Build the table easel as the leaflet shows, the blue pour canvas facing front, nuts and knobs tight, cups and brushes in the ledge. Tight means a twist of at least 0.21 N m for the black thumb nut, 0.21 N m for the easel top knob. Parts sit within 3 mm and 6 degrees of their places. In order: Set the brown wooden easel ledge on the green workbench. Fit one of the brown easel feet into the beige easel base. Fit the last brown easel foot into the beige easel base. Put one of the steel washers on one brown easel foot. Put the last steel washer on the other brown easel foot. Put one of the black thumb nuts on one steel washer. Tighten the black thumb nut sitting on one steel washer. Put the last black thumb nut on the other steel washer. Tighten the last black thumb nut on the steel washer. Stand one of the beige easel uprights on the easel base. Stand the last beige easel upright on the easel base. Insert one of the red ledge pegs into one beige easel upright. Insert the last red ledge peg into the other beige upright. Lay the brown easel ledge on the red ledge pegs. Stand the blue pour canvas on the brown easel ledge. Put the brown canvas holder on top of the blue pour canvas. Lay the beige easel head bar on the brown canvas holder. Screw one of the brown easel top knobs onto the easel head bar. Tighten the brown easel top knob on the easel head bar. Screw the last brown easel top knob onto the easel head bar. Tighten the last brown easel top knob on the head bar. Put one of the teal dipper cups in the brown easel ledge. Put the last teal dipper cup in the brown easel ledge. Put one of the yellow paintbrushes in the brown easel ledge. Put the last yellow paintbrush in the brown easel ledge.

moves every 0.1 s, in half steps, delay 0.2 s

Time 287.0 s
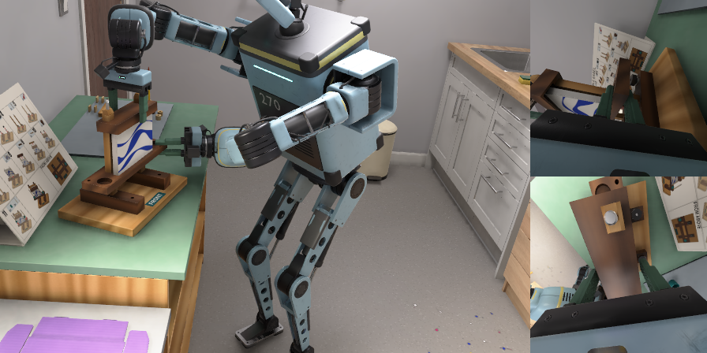C527 R425630574501600501404500529072e424581652 L435662604402500478500600501020e508630549

hold
hold
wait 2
R500486500 L512500501
R500472500 L526500504
R500458500 L542500507
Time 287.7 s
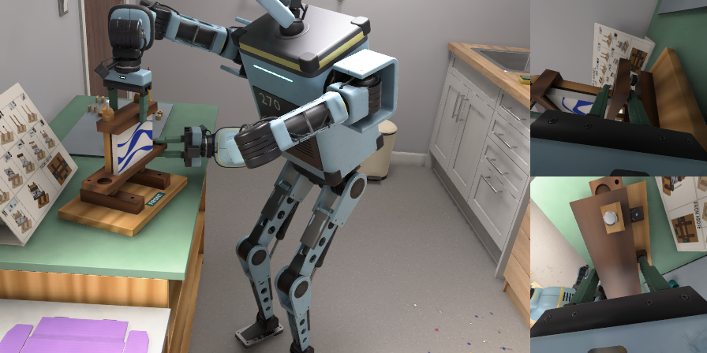C527 R425630574500600501404500529072e424581652 L435662604402500478500600501032e508630549

R498452504500500500492 L547494510e504502498
R480458522 L540474507506502498500e505488490
R460472543500498500488 L524448502514504497500e508474479
R442486566 L514424499520506496500e511464467
R433490577500496500492 L508404497527508494500e515454459
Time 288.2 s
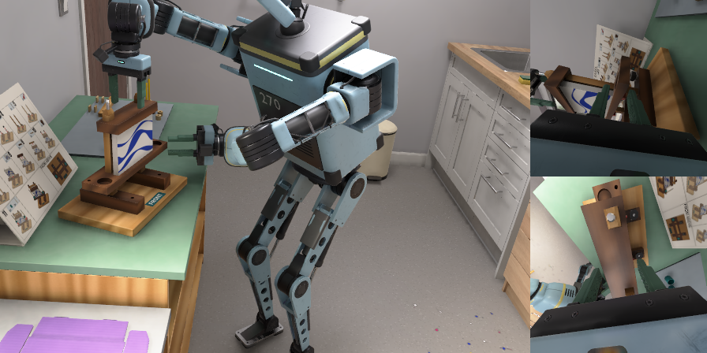C527 R423620576500600501404500529064e426576653 L444659606402501479500600502032e509630548

R429490582500494500500 L505400484529508494500e524450450
R427490584500494500492 L506404470533508495500e539450441
R427492584 L508422447535508491500e562456425
R429490580500496500500 L508444424533506489500e583464417
R429492580502496500500 L508472406531504488500e603476414
